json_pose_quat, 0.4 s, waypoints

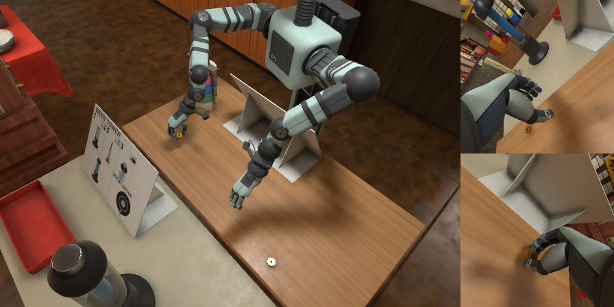R 576 -10 72, 0 0 -100, 100 2 -1, 17, tips 13 22 104, 20 51 106, 5 51 105, -8 36 47. L 518 399 144, 1 -1 -100, -94 -33 -1, 40, tips 13 -13 105, 18 -66 105, 4 -66 105, -11 -65 102. Base. Camera 797 819 979, -31 -55 -77, -89 46 2
{"right": {"position": [0.576, -0.010, 0.072], "rotation": [0.001, -0.699, -0.715, 0.003], "gripper": 0.017, "thumb": [0.013, 0.022, 0.104], "index": [0.020, 0.051, 0.106], "middle": [0.005, 0.051, 0.105], "ring": [-0.008, 0.036, 0.047]}, "left": {"position": [0.518, 0.399, 0.144], "rotation": [0.002, 0.815, -0.579, 0.009], "gripper": 0.040, "thumb": [0.013, -0.013, 0.105], "index": [0.018, -0.066, 0.105], "middle": [0.004, -0.066, 0.105], "ring": [-0.011, -0.065, 0.102]}, "base": [0.000, 0.000, 0.000]}

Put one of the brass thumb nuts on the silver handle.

{"right": {"position": [0.546, -0.056, 0.219], "rotation": [-0.001, -0.553, -0.833, -0.001], "gripper": 0.002, "thumb": [0.015, 0.035, 0.100], "index": [0.019, 0.043, 0.103], "middle": [0.005, 0.046, 0.102]}, "left": {"position": [0.518, 0.398, 0.144], "index": [0.018, -0.065, 0.105], "ring": [-0.011, -0.066, 0.102]}}
